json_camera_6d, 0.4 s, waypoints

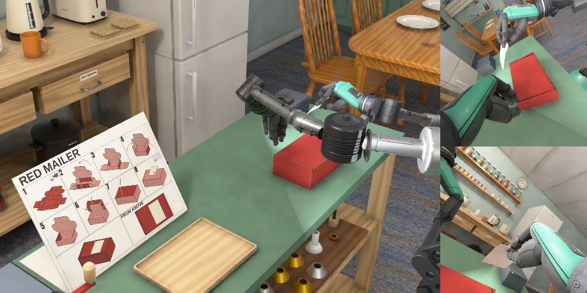R 311 -134 1807, -61 27 74, -46 -88 -6, 0, tips 15 40 124, 24 49 125, 6 52 125, -10 43 56, -22 41 51. L 168 -21 1709, 11 89 43, -50 43 -75, 8, tips 15 -35 125, 21 -58 125, 4 -59 125, -12 -59 122, -28 -61 109. Base. Camera 1805, 1 -86 -50
{"right": {"position": [0.311, -0.134, 1.807], "rotation": [-0.641, 0.378, -0.669, -0.462, -0.885, -0.057], "gripper": 0.000, "thumb": [0.015, 0.040, 0.124], "index": [0.024, 0.049, 0.125], "middle": [0.006, 0.052, 0.125], "ring": [-0.010, 0.043, 0.056], "little": [-0.022, 0.041, 0.051]}, "left": {"position": [0.168, -0.021, 1.709], "rotation": [0.857, 0.132, -0.498, -0.502, 0.428, -0.751], "gripper": 0.008, "thumb": [0.015, -0.035, 0.125], "index": [0.021, -0.058, 0.125], "middle": [0.004, -0.059, 0.125], "ring": [-0.012, -0.059, 0.122], "little": [-0.028, -0.061, 0.109]}, "base": [0.000, 0.000, 0.000]}

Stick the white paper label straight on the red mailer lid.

{"right": {"position": [0.298, -0.082, 1.751], "rotation": [-0.640, 0.379, -0.669, -0.464, -0.884, -0.057], "gripper": 0.000, "thumb": [0.018, 0.055, 0.118], "index": [0.023, 0.045, 0.123], "middle": [0.006, 0.046, 0.122], "ring": [-0.011, 0.043, 0.055], "little": [-0.021, 0.041, 0.051]}, "left": {"position": [0.168, -0.021, 1.709], "rotation": [0.857, 0.132, -0.498, -0.502, 0.429, -0.751], "gripper": 0.008, "thumb": [0.015, -0.035, 0.125], "index": [0.021, -0.059, 0.125], "middle": [0.004, -0.059, 0.125], "ring": [-0.012, -0.059, 0.122], "little": [-0.027, -0.061, 0.109]}, "base": [0.000, 0.000, 0.000]}
